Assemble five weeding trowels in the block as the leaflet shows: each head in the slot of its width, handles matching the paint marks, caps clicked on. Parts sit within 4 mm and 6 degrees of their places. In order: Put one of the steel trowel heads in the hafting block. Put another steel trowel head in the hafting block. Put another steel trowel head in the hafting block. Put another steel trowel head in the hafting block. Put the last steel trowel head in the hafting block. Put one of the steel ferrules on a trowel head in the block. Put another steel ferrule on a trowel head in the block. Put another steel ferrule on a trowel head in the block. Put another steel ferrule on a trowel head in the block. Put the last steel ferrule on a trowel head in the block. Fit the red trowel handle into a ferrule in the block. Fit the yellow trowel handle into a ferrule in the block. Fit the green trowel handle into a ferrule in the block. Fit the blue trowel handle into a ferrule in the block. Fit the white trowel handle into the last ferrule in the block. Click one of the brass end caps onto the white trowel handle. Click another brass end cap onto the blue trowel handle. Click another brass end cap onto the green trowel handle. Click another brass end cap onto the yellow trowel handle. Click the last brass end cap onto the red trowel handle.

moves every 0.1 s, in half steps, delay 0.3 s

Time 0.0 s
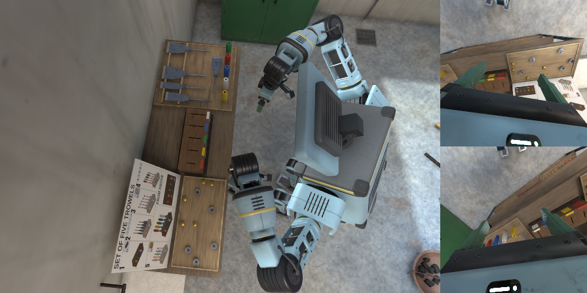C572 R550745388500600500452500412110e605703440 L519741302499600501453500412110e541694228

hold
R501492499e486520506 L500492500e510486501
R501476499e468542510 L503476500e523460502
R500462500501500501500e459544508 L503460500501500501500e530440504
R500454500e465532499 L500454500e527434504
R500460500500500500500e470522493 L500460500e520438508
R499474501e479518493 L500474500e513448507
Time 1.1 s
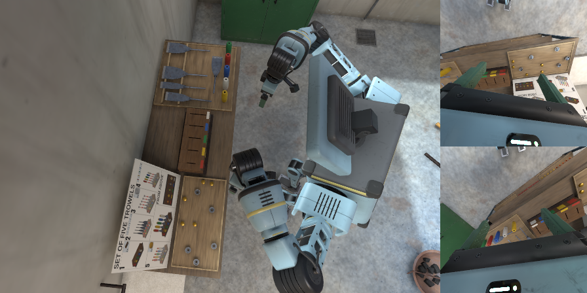C572 R550733388499600500452500412110e595713440 L519729302498600501453500412110e548676229

hold
hold
L499500499
L496502499
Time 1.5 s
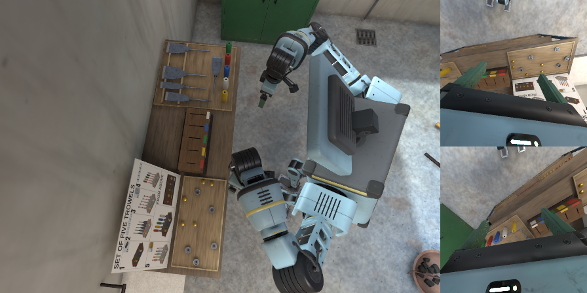C572 R550734388499600500452500412110e595714440 L519730302499600501453500412110e548676230

L491504497501498504500
L486504495502496507500
L481506493503496508500
L476508493504496510500
L469508492506496511500
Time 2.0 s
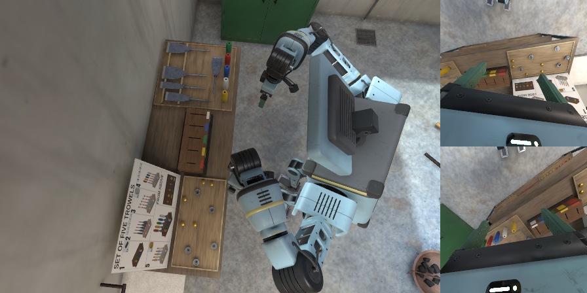C572 R550734388499600500452500412110e595714440 L518730302498600501453500412110e548676230

L464508491507496515500
L460510489507494518500
L457512487507494518500
L455512487509494520500
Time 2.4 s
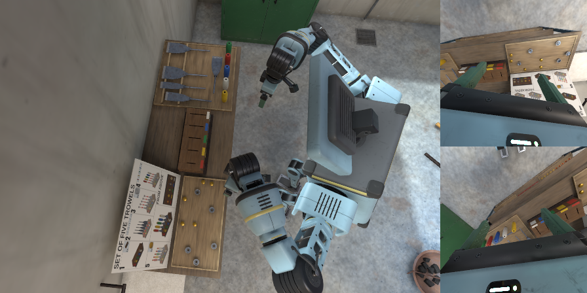C572 R550734388499600500452500412110e595714440 L512732300489599505456500410110e548679226

L452510487510494521500
L449510487512496522500
L449512487512496522500e505522474
L449510487512496525500
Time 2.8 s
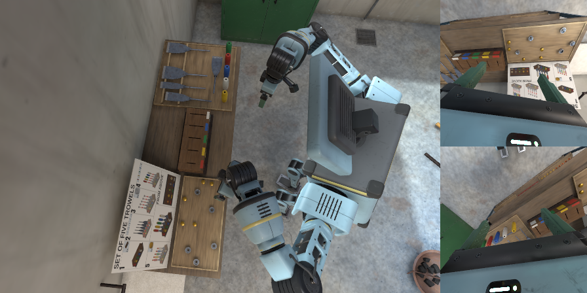C572 R550734388499600500452499412110e595714440 L503734297477597509460499408110e549682222

L449508490513498527500
L449508492515500528500
L452508495515502528500e502534472
L456506499515506528500e504534473
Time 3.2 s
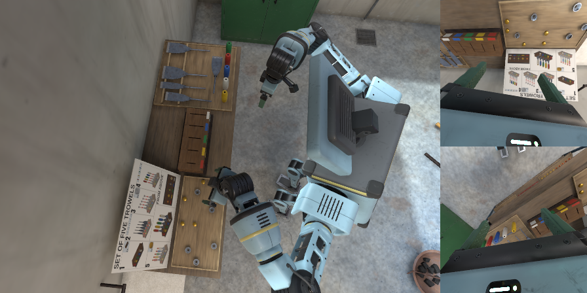C572 R550734388499600500452499412110e595714440 L490736294457589518463501407110e549689215

L460506504516508529500e501540473
L466506509517508528500e500546472
L473502516519512529500e500548475
L481500523519516529500e498552476
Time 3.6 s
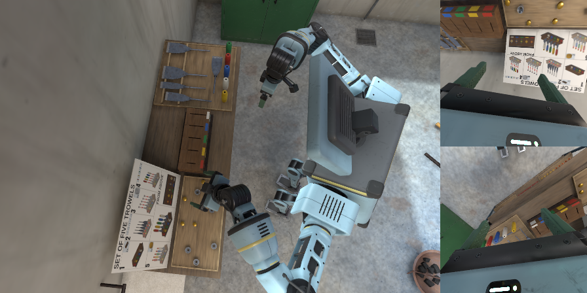C572 R550734388499600500452499412110e595714440 L480738293441575529460503408110e549697209

L485492527519518529500e498552479
L488480530520520534500e500552480
L491464530519522538500e501550482
L493450530518526542500e501548484
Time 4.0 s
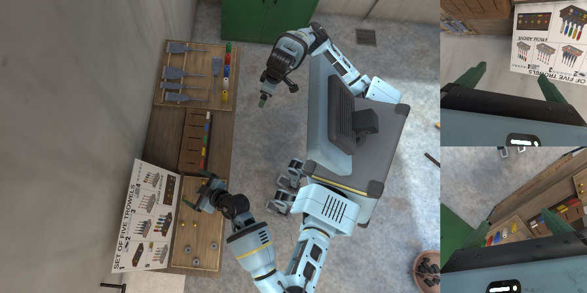C572 R550734388499600500452500412110e595714440 L475738297430556545450506414110e549708204

L501444531515528545500e501544487
L512446534514530546500e498546490
L523452536511532544500e494550494
L536458540508534544500e491550497
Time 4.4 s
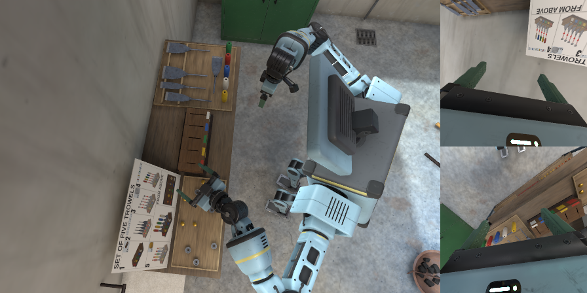C572 R550734388499600500452499412110e595714440 L473731303428531562436502423110e549715201

L546468544504536545500e489546500
L556478546501538545500
L564490546498538542500
L573500548495540543500
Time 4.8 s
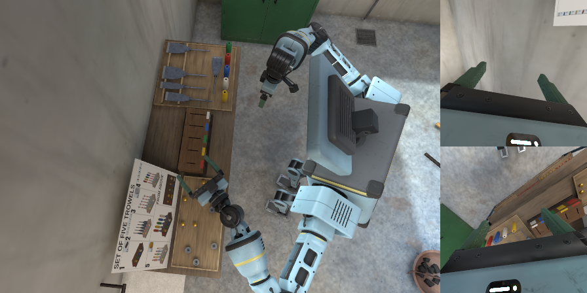C572 R550734388499600500452500412110e595714440 L478721311439503579421482441110e548725200

L577512547491540544500
L579524545487540543500
L579534542482540541500
L576546540480540544500
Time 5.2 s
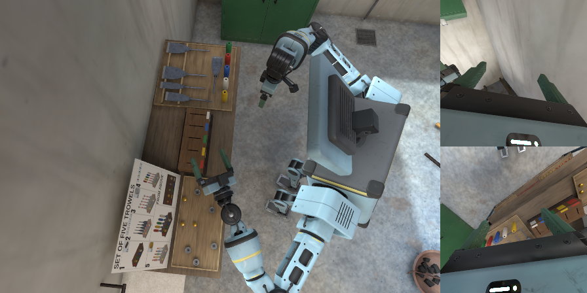C572 R550734388499600500452500412110e595714440 L494719322471488595419450469110e544736202

L568556533477536544500
L561564529474534544500
L553568523472532543500
L543572519470530543500
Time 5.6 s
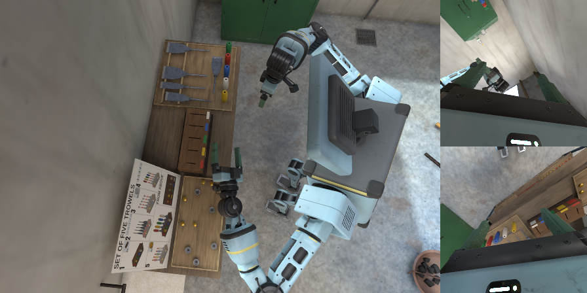C572 R550734388499600500452500412110e595714440 L511727331503498600436423500110e538742207

L534576514467528543500
L523578508467524543500
L511576503467522543500e474500530
L500574500465520542500e471492533
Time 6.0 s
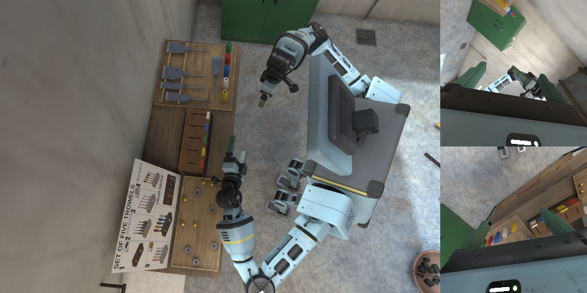C572 R550734388499600500452500412110e595714440 L521741336522520596463411527110e533745212

L491568497467516540500
L481562493467514540500
L474554489467512540500e476490530
L469548489468508539500e479486527
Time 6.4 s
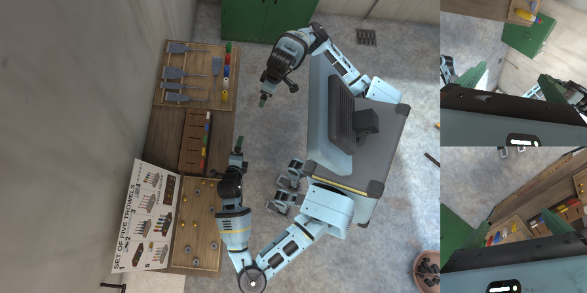C572 R550734388499600500452500412110e595714440 L524758337525551582499415553110e527745219

L463538489470506537500e479486527
L459530488472504537500e482486527
L457524487474502536500e483486526
L456516485475500534500e485484524
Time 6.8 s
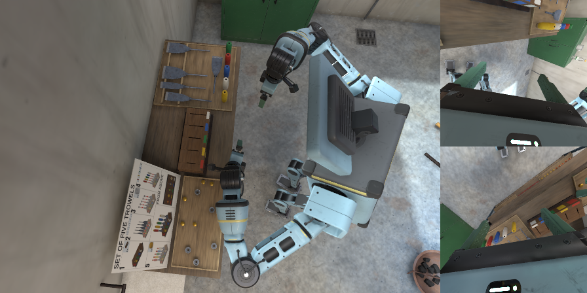C572 R550734388499600500452500412110e595714440 L517771335510578562530438573110e521743227

L456510485476500530500e486486523
L457502487481500529500e489484520
L462500488482498527500e490484519
L466498489483496526500e490488519
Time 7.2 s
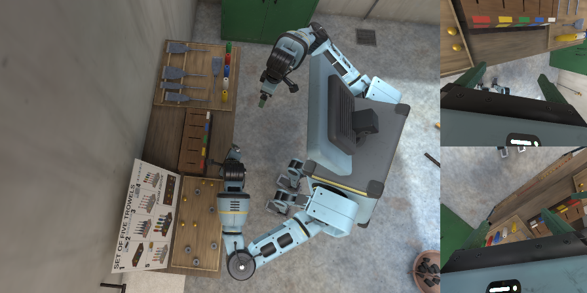C572 R550734388499600500452500412110e595714440 L509776332491588547543461581110e518741231

L467492491486498523500e492488520
L472494492486498520500e492490514
L474492492489498517500e495488511
L480492495492498514500
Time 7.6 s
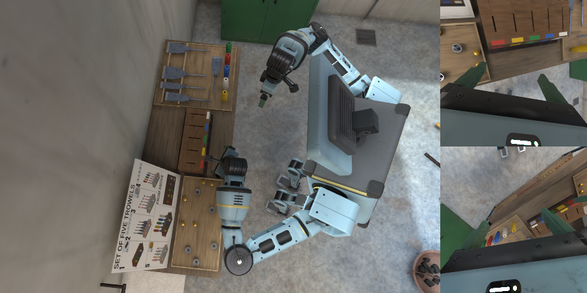C572 R550734388499600500452500412110e595714440 L500776329472590534548482586110e516738234

L484492496495498511500
L489494497497498509500
L491496497497498506500
hold
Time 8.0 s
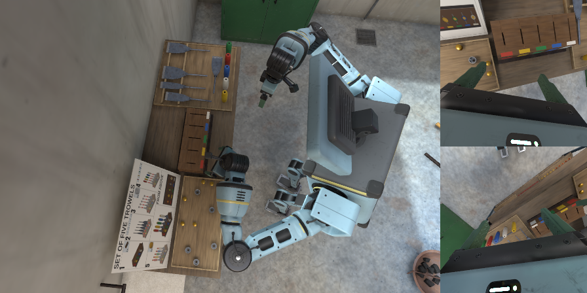C572 R550734388499600500452500412110e595714440 L495774327460588526548496588110e515735237

hold
hold
hold
R500502500499500499500
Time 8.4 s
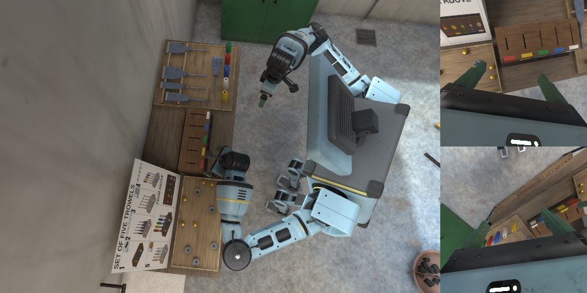C572 R550734388499600500452500412110e595714440 L493773327456587524547500588110e515735238

R503502497496502499500
R504504493491506497500
R505504489487508496500
R508504486484508493500e504508507
R511504483480510492500e509508511
R511504480479514490500e509508514 Le501496499
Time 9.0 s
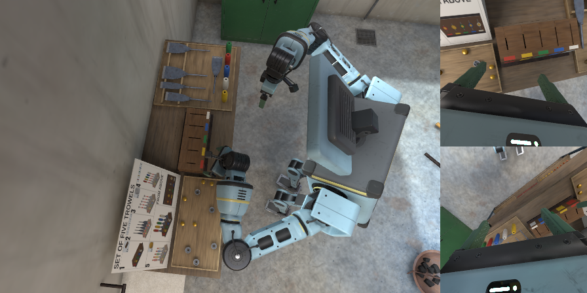C572 R551734387501600497450497413110e595715441 L493773327456587524547500588110e515735238

R514502477474516489500e512514514
R515498473471518486500e513516515
R515498473467520482500e514518517
R516488471464522479500e514520517
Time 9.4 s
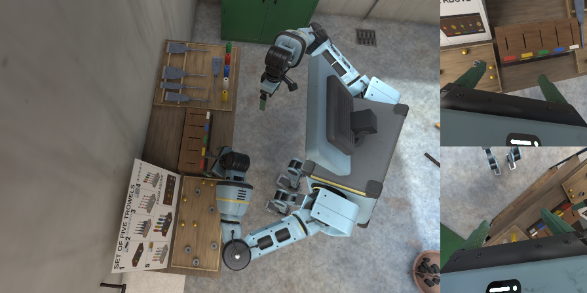C572 R553735383506598480441487420110e597718444 L493773327456586524547500588110e515734238

R518484470461526477500e520520519
R516478469460528472500e520524519
R516466471458530468500e523520519
R512464476455532463500e524526521
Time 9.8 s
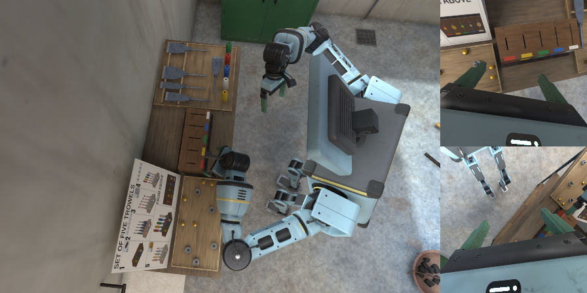C572 R557734376514588454427478435110e601722448 L493773327456587524547500588110e515735238

R508450480454532458500e523528519
R504444487451534453500e527532521
R497434494450534449500e530528521
R490428504449534443500e533526521
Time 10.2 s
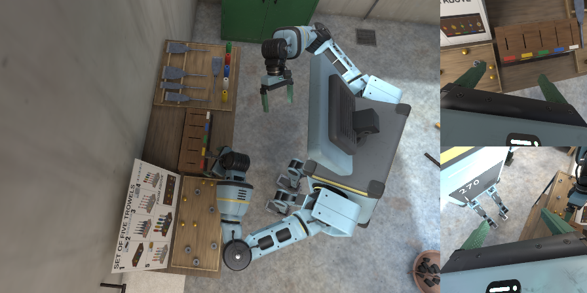C572 R560727371518568429411480458110e605725451 L493773327456587524547500588110e515734238

R481426517447534437500e536530521
R474422533445532433500e537530519
R465424547444528429500e538528518
R456430563439526425500e540528516
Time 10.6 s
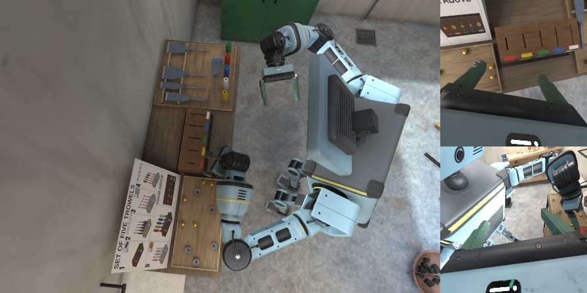C572 R559714370515529406401508486110e611732455 L493773327456587524547500588110e515735238

R448436580436524422500e547528518
R441448599434522419500e548528516
R437464611432518418500e548526513
R434480623428514416500e550522512
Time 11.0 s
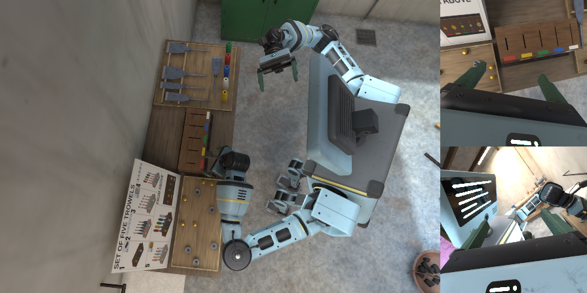C572 R552697380496483402417555494110e619737459 L493773327456587524547500588110e515735238

R434502634424510418500e551520510
R437524640422508419500
R445544644419506419500
R453564641414506422500
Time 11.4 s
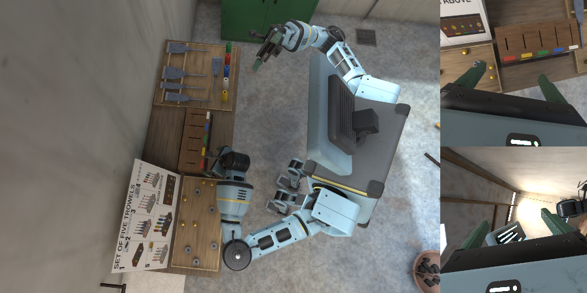C572 R538688404461449423461585464110e630742462 L493773327456587524547500588110e515735238

R463572634414508428500
R475566618420508436500
R485552594431510445500
R496542568441508452500
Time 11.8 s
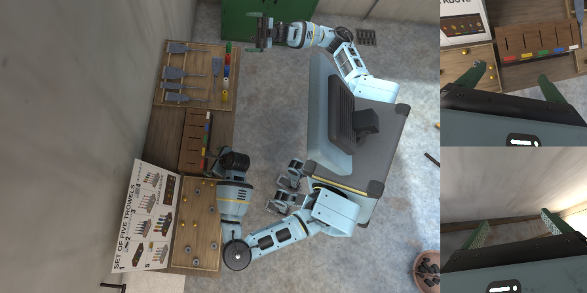C572 R526697435425448460504557418110e641746464 L493773327456587524547500588110e515735238

R504540548447504454500e517508500
R510542532450498454500e514506500
R519546515451494456500e517504500
R525546500455492457500e517502500
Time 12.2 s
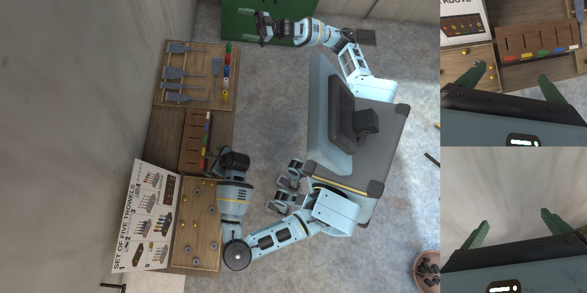C572 R523710457404474490512496401110e649748464 L493773327456587524547500588110e515735238

R524554487462490455500e508500500
R515566479477488452500
R507582481489490448500
R504588487499494446500e480480503
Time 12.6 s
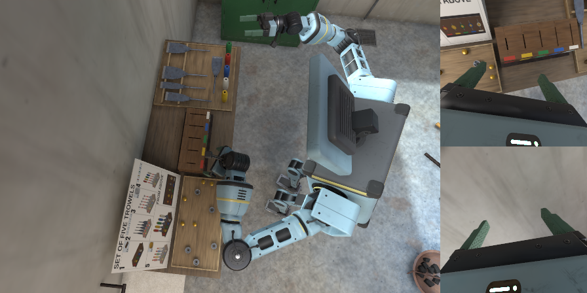C572 R527720459401504489508458410110e653749464 L493773327456587524547500588110e515735238

R508586491505496446500e477474503
R518580495508498449500e479478502
R527574501506498450500e482478502
R534566505508500452500e482476502
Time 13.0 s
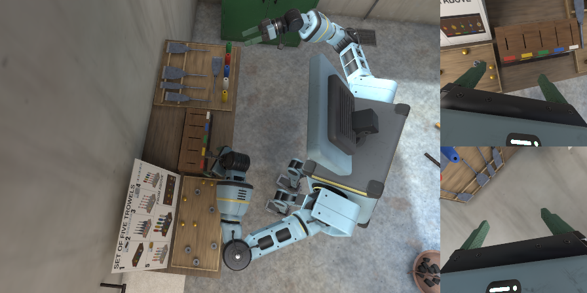C572 R529736456408536482497450414110e650746465 L493773327456587524547500588110e515735238

R538556509509502453500e483478500
R541546512509502456500e483476500
R544540512508502457500e486476500
R544534515508504460500e486476500
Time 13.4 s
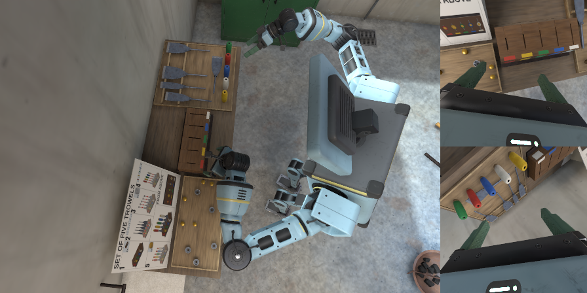C572 R534752456428568484480458411110e646741465 L493773327456587524547500588110e515735238

R544524515508504463500e487480499
R544518515507504467500e490482499
R543514516507506470500e490482499
R540512516508506472500e490484499
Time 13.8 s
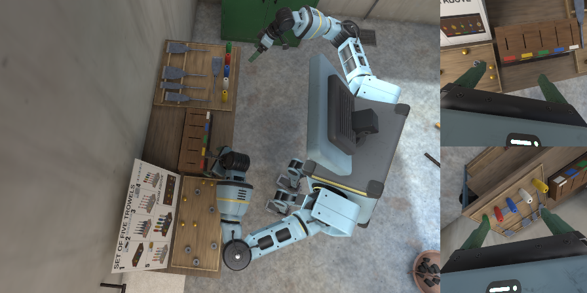C572 R544762459453588490467472410110e643736465 L493773327456587524547500588110e515735238

R536506515508504474500e493484499
R534502514505504477500e490486499
R530500512505504480500e493488499
R524500509505504483500e496490499
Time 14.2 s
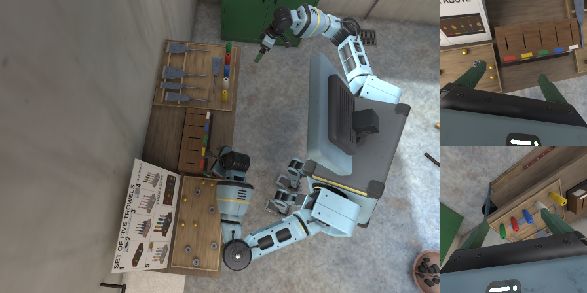C572 R553765462475597496459486410110e641732465 L493773327456587524547500588110e515735238

R521500507504504487500e500492500
R517498505503502491500e500496500
R511498505501502493500e499494499
R506498503501500496500e493494499
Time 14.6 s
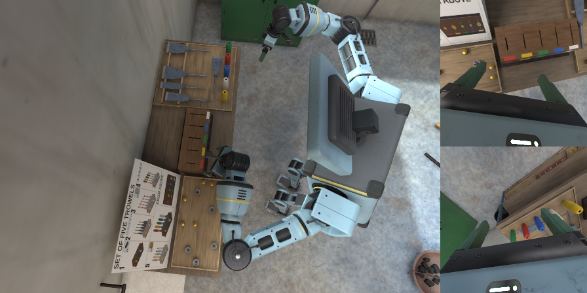C572 R560765465491600501454497411110e640729465 L493773327456587524547500588110e514735238

Re497500500
hold
hold
hold
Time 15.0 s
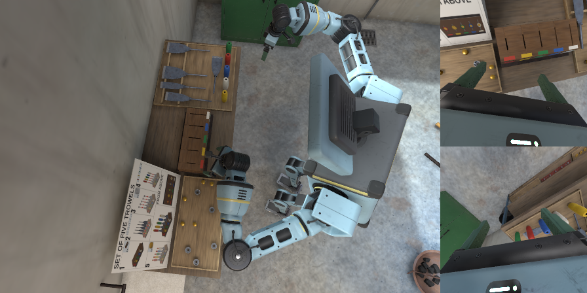C572 R562765466495600502453500412110e640729464 L493773327456587524547500588110e515735238

hold
B504497508
B512491523
B521484539
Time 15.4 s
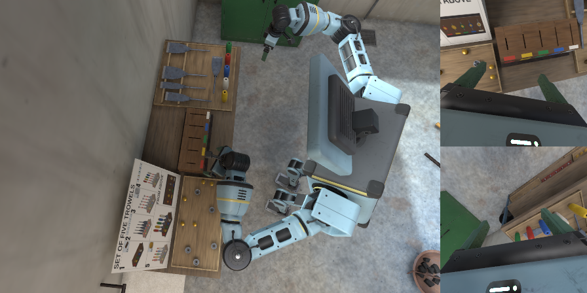C572 R562765466495600503453500412110e640729464 L493773327456587524547500588110e515735238

B529478552
B534474561
B537473567
B536474566
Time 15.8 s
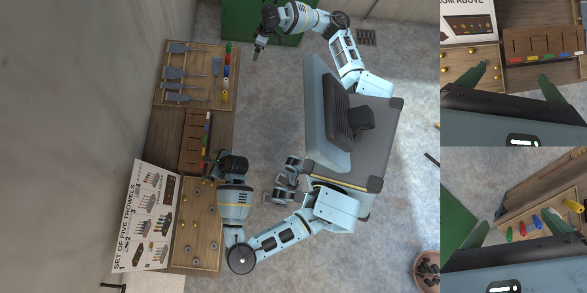C572 R547765466495600502461500408110e628729470 L490773322454587520539500592110e518735236

B533476561
B527480551
B520485538
B511492521
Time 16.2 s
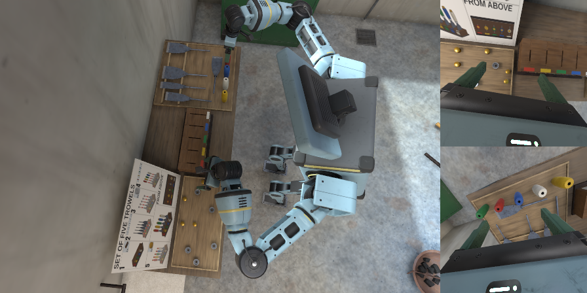C572 R510765464495600501480500402110e589729483 L482773311451587510520500598110e527735232

hold
hold
hold
hold
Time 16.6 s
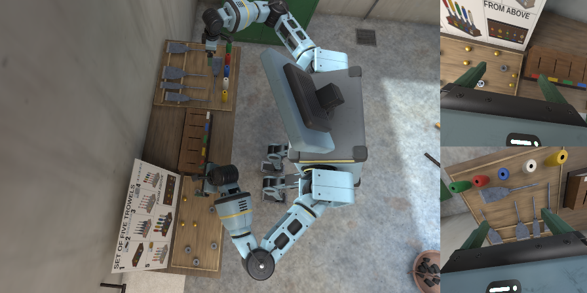C572 R492766459495600500490500401110e565729487 L479773305451587505511500599110e533735230

hold
hold
hold
R481518490500500503460
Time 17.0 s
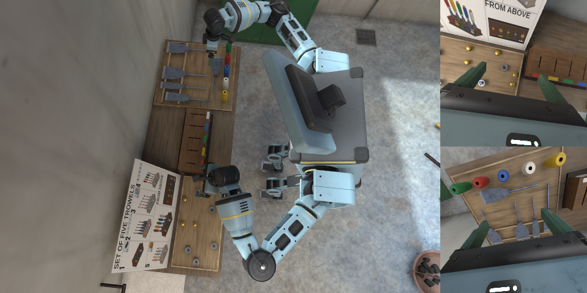C572 R493765459495600501489500401110e565729487 L480773304450587506511500599110e533735230

R459540480502500507460
R442558471502500510460
R433564466502500513460
R430568463500498514460
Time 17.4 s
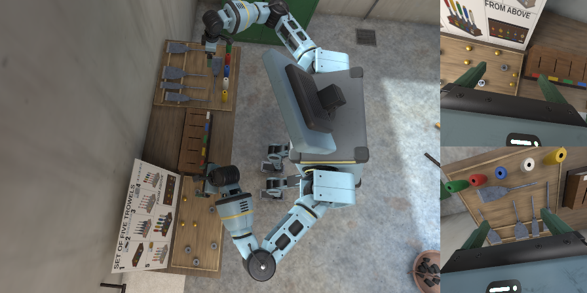C572 R490768458493600501489500401101e564729486 L480773304450587506511500599110e533735230

R429568462500498514468
R429568464502500513500
R429570464502500513500e460524461
R439572469502498513500
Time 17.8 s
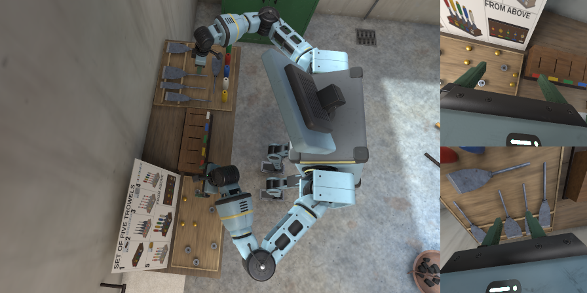C572 R476782450484599501490500400043e556735481 L480773304450587506511500599110e533735230

R453572477500500511500
R476562488
R491546497500500503500
R499530501
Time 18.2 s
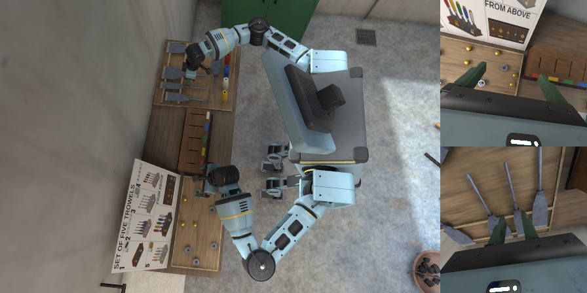C572 R461797443476597503491500400033e546741472 L480773304450587506511500599110e533735230

R500518500
hold
R500502500
hold
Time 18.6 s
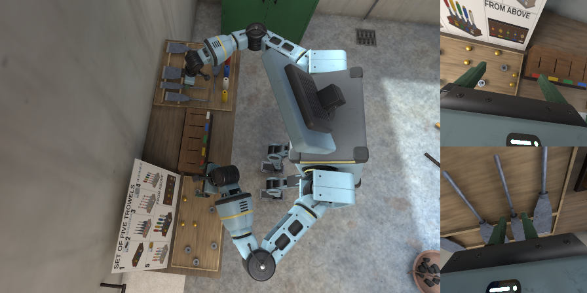C572 R459807442474597502490500400033e545746469 L480773305450587506511500599110e533735230

R500500500
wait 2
R499516501
R497532503
R497536500
R500528500
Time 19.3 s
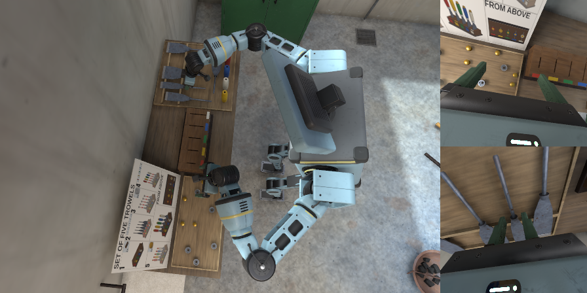C572 R459807442474597502490500400033e545747469 L480773304450587506511500599110e533735230

R501518499
R500510500
R500508500
hold
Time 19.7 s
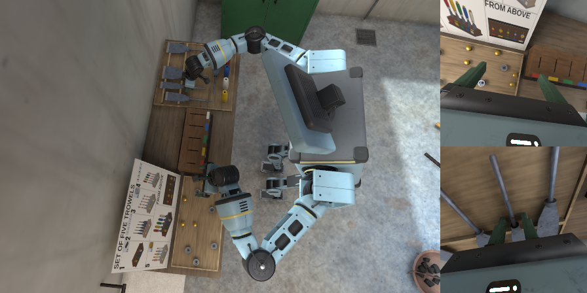C572 R459814443474597502490500400033e544750468 L480773304450587506511500599110e533735230

hold
hold
hold
R500508500500502500468
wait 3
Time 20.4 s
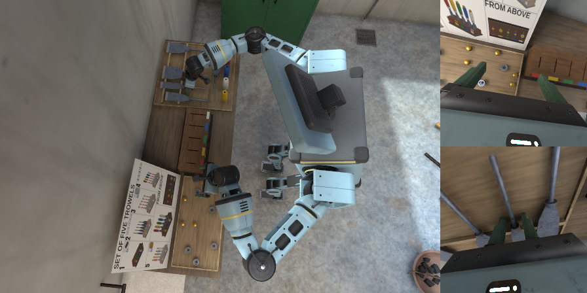C572 R459814443474597502490500400033e544750468 L480773304450587506511500599110e533735230

hold
hold
hold
hold
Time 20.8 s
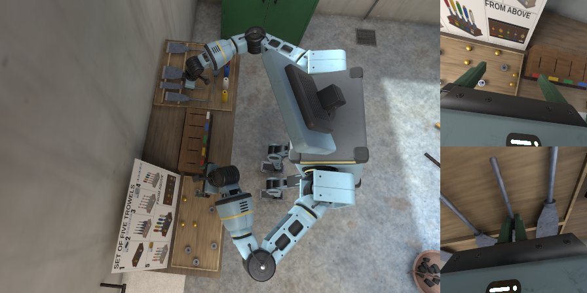C572 R459814442474596503490500401007e544750468 L480773304450587506511500599110e533735230

R500478503e499482504
R500450497499502496500
R502432472490508493500
R509438445483516486500
R510450435478520482500
R507458432477522481500
